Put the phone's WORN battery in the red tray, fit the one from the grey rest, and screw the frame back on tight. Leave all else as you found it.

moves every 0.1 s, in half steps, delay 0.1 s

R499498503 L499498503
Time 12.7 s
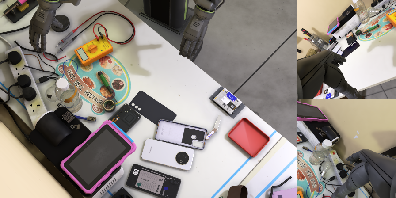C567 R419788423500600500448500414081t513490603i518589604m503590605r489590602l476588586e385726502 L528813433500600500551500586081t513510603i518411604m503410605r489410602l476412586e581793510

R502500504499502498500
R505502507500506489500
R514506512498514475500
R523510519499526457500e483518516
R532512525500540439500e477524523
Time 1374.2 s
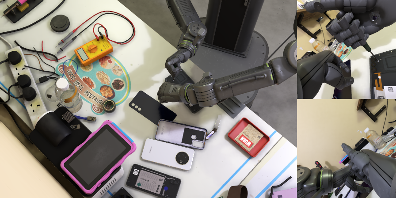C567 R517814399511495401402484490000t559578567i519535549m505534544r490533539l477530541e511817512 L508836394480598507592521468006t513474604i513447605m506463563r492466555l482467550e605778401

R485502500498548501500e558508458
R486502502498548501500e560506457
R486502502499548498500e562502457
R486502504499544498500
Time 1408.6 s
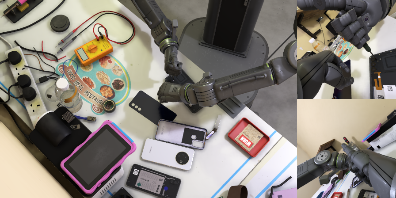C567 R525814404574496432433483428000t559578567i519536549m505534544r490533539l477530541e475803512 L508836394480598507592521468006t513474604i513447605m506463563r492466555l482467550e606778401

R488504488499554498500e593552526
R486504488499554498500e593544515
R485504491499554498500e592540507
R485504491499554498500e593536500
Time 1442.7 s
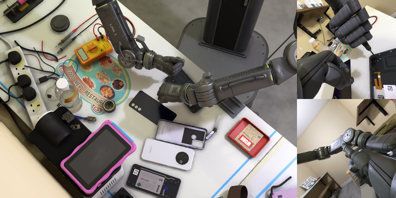C567 R526813418594496535534483407000t559578567i519536549m505534543r490533539l477530541e456776478 L508836394480598507592521468006t513474604i513447605m506463563r492466555l482467550e606778401

hold
hold
R502500499
R502502499
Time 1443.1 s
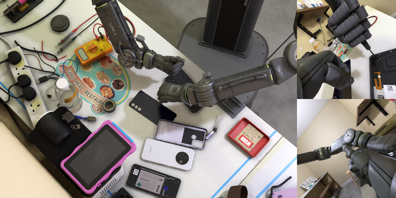C567 R526813418594496535534483407000t559578567i519536549m505534543r490533539l477530541e455776478 L508836394480598507592521468006t513474604i513447605m506463563r492466555l482467550e606778401

R503504501
R501504502
R501504502
hold
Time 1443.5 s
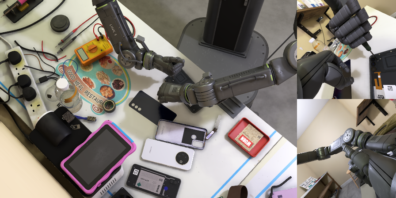C567 R526814418594496535534483407000t559578567i519536549m505534543r490533539l477530541e456776478 L508836394480598507592521468006t513474604i513447605m506463563r492466555l482467550e606778401

R503502501
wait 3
R501502502
R499504503
R498506501
R501506497502510499500
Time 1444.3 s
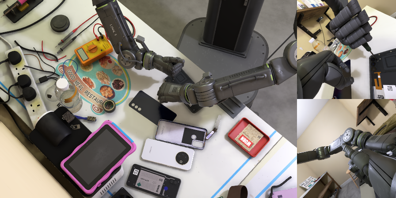C567 R526814418594496535534482408000t559577567i519536549m505534544r490533539l477530541e456776477 L508836394480598507592521468006t513474604i513447605m506463563r492466555l482467550e606778401

R504506494502520499500
R505506491502532499500
R504504490501538497500
R504504488501544497500
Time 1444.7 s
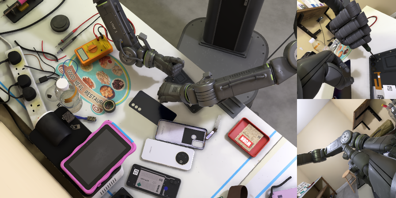C567 R527814416598497520520482404000t559577567i519536549m505534544r490533539l477530541e455778482 L508836394480598507592521468006t513474604i513447605m506463563r492466555l482467550e606778401

R505504485501546497500
R503506486502548499500
R503506486501548497500e509530548
R500506485501550497500
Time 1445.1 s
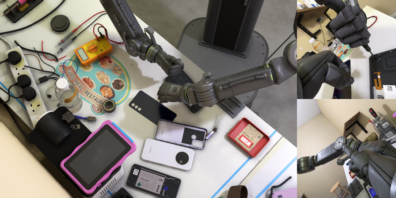C567 R528814413600497493493482402000t559578567i519536549m505534544r490533539l477530541e455782491 L508836394480598507592521468006t513474604i513447605m506463563r492466555l482467550e606778401

R502504484501550497500
R500504485501548497500
R498504486501548497500
R498504486501548497500
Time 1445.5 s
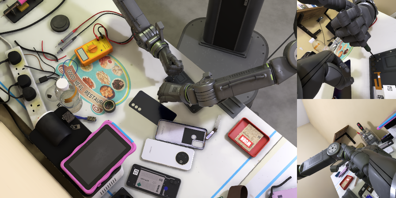C567 R527814409594497466465482408000t559578567i519536549m505534544r490533539l477530541e459789500 L508836394480598507592521468006t513474604i513447605m506463563r492466555l482467550e606778401

R498504486501550497500
R496504486499552498500
R492504486499554498500e587572557
R492504486499554498500
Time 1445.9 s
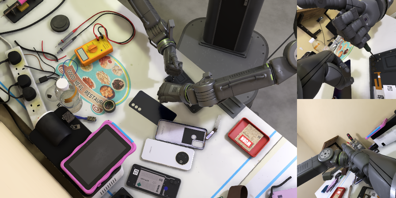C567 R526814405580497440440482422000t559578567i519536549m505534543r490533539l477530541e471801511 L508836394480598507592521468006t513474604i513447605m506463563r492466555l482467550e606778401

R490504487501556497500
R488504488501556497500
R486504488499556498500
R486504488499556498500
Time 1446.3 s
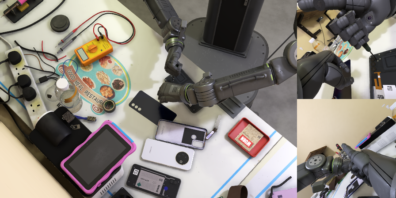C567 R523814402557497418419482445000t559578567i519536549m505534544r490533539l477530541e488811517 L508836394480598507592521468006t513474604i513447605m506463563r492466555l482467550e606778401

R485504491499558498500
R484504492501558497500
R484504494499558498500
R484504494499556498500e582518472
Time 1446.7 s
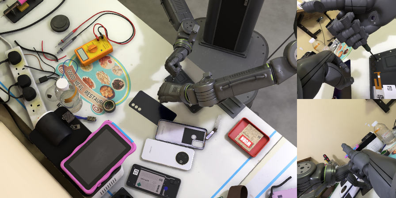C567 R519814399527497404405482474000t559578567i519536549m505534544r490533539l477530541e506816517 L508836394480598507592521468006t513474604i513447605m506463563r492466555l482467550e606778401

R483504496499556498500e558514458
R484504498499556498500e546510448
R482504499499556498500e554508449
R483504501499554498500e562506450
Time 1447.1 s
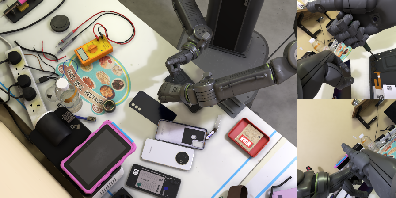C567 R515814398495497400402482506000t559577567i519536549m505534544r490533539l477530541e515818509 L508836394480598507592521468006t513474604i513447605m506463563r492466555l482467550e606778401

R484504503497550499500
R486504504497544499500
R489504505497536499500e537500459
R493500503497524499500e519498468
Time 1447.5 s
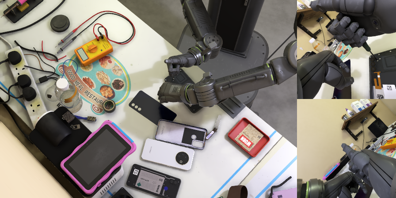C567 R512815399469497405407482531000t559577567i519536549m505534544r490533539l477530541e524819502 L508836394480598507592521468006t513474604i513447605m506463563r492466555l482467550e606778401

R496494502e507500480
R498490501
R500488500
R501490502
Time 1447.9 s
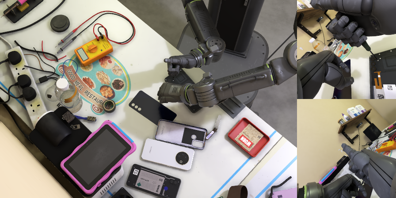C567 R511813398464496407409482536000t559578567i519536549m505534543r490533539l477530541e525819500 L508836394480598507592521468006t513474604i513447605m506463563r492466555l482467550e606778401

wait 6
R499500503
hold
hold
hold
R511496500500466500500
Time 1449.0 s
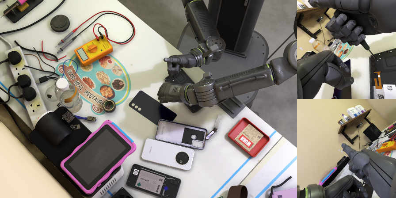C567 R511813399464496407409483536000t559578567i519536549m505534543r490533539l477530541e525819500 L508836394480598507592521468006t513474604i513447605m506463563r492466555l482467550e606778401

R524494501500428500500
R535496507500402500500e361486576
R538498514500392500500
R536500519500390500500
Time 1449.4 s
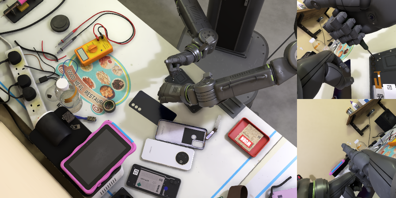C567 R516812398502496400402483498000t559578567i519536549m505534543r490533539l477530541e506817511 L508836394480598507592521468006t513474604i513447605m506463563r492466555l482467550e606778401

R535500522500388500500
R531498528500388500500
R528500531500388500500
R522502536503390501500
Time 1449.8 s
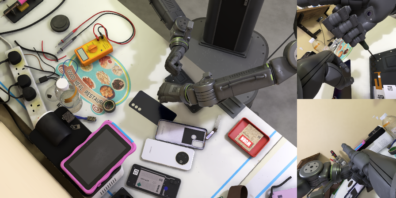C567 R524812402563494422423482439000t559578567i519536549m505534543r490533539l477530541e477805512 L508836394480598507592521468006t513474604i513447605m506463563r492466555l482467550e606778401

R512504538503390503500
R502506540502390504500
R495508539502394504500
R493510531504422505500
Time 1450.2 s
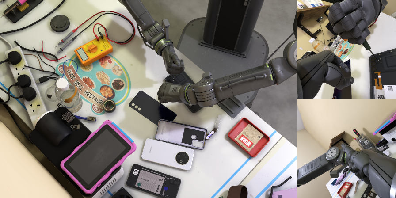C567 R528812410596493474474481405000t559578567i519536549m505534543r490533539l477530541e456784494 L508836394480598507592521468006t513474604i513447605m506463563r492466555l482467550e606778401

R495508519
R500506511
hold
R503504501
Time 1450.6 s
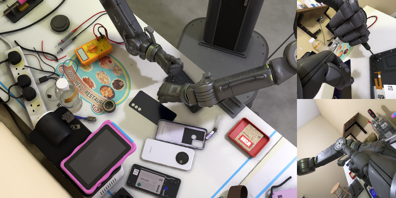C567 R527814414600495500499483401000t559578567i519536549m505534543r490533539l477530541e454780489 L508836394480598507592521468006t513474604i513447605m506463563r492466555l482467550e606778401

hold
R502502499
R503502501
hold
hold
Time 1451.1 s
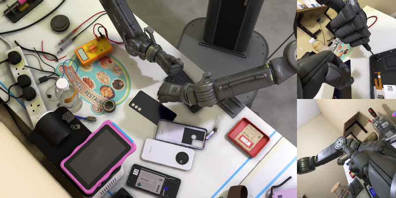C567 R527814414600496500500483401000t559578567i519536549m505534543r490533539l477530541e454780489 L508836394480598507592521468006t513474604i513447605m506463563r492466555l482467550e606778401

R503496501
R503494501
R501492502
R501492502
R503492501
